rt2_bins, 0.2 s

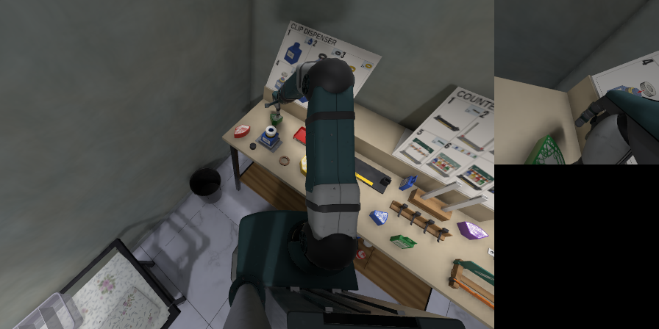R 723 56 75, 2 -7 -100, 99 15 1, 44, tips 15 6 124, 15 88 125, 6 43 74. Base. Head 2 62. Camera 4 176 804, 47 2 -88, 4 -100 0

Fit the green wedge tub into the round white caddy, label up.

0 118 126 128 123 127 132 137 128 128 128 128 128 128 128 128 128 128 128 128 128 128
